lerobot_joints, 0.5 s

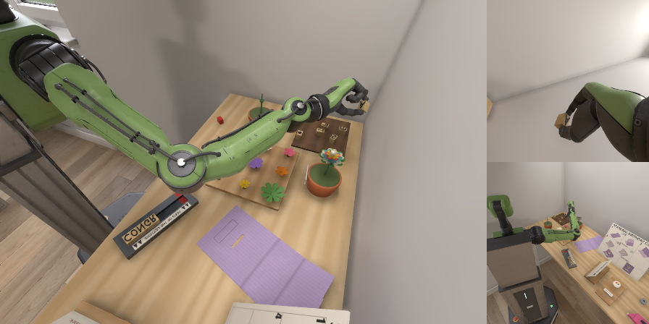R joints 14 67 77 -13 27, 599 -661 204, 60 -66 -45, 72 20 67, 11, tips 15 29 124, 15 66 125, 6 44 65, -10 42 57. Torso joints 584. Base. Camera -16 -781 565, 50 45 -74, 67 -74 -1
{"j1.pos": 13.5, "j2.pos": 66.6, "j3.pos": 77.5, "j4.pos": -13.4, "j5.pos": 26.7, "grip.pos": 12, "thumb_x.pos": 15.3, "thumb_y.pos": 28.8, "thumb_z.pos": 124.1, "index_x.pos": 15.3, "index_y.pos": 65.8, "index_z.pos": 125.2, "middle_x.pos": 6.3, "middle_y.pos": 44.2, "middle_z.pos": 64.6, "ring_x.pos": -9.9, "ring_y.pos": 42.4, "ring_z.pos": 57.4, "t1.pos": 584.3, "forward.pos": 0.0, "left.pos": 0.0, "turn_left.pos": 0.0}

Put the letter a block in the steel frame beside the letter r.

{"j1.pos": -7.0, "j2.pos": 88.1, "j3.pos": 72.4, "j4.pos": 15.6, "j5.pos": 37.3, "grip.pos": 0, "thumb_x.pos": 15.9, "thumb_y.pos": 35.1, "thumb_z.pos": 122.6, "index_x.pos": 16.0, "index_y.pos": 59.7, "index_z.pos": 123.8, "middle_x.pos": 6.3, "middle_y.pos": 44.3, "middle_z.pos": 64.6, "ring_x.pos": -9.8, "ring_y.pos": 42.0, "ring_z.pos": 57.7, "t1.pos": 584.3, "forward.pos": 0.0, "left.pos": 0.0, "turn_left.pos": 0.0}
